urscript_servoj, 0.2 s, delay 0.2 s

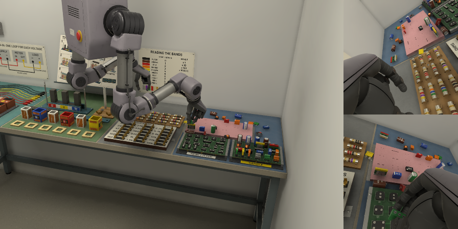R joints -10 1 120 14 -86 -9, 371 -228 128, -21 9 -97, 95 25 -18, 9, tips 15 35 124, 22 59 126, 5 59 125, -12 43 55, -28 40 51. L joints -14 2 128 22 -83 -31, 368 215 157, 0 0 -100, -82 57 0, 21, tips 15 -22 125, 23 -71 126, 5 -44 74, -11 -40 66, -27 -37 59. Torso joints 608. Base. Camera -574 -1357 844, 54 73 -42, 81 -58 3
servoj([-0.1735, 0.0185, 2.0963, 0.2467, -1.4967, -0.1585]) # right
rq_move(230) # right
set_thumb([0.015, 0.035, 0.124]) # right
set_index([0.022, 0.059, 0.126]) # right
set_middle([0.005, 0.059, 0.125]) # right
set_ring([-0.012, 0.043, 0.055]) # right
set_little([-0.028, 0.040, 0.051]) # right
servoj([-0.2412, 0.0329, 2.2335, 0.3798, -1.4404, -0.5346]) # left
rq_move(200) # left
set_thumb([0.015, -0.022, 0.125]) # left
set_index([0.023, -0.071, 0.126]) # left
set_middle([0.005, -0.044, 0.074]) # left
set_ring([-0.011, -0.040, 0.066]) # left
set_little([-0.027, -0.037, 0.059]) # left
set_torso([0.608])
set_base([0.000, 0.000, 0.0000])

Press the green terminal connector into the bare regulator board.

servoj([-0.1250, 0.0057, 2.0056, 0.1480, -1.5462, 0.1102]) # right
rq_move(255) # right
set_thumb([0.022, 0.075, 0.101]) # right
set_index([0.020, 0.033, 0.113]) # right
set_middle([0.005, 0.038, 0.113]) # right
set_ring([-0.012, 0.043, 0.056]) # right
set_little([-0.027, 0.039, 0.052]) # right
servoj([-0.2403, 0.0334, 2.2331, 0.3806, -1.4416, -0.5337]) # left
set_thumb([0.015, -0.021, 0.125]) # left
set_ring([-0.012, -0.040, 0.065]) # left
set_little([-0.027, -0.038, 0.059]) # left
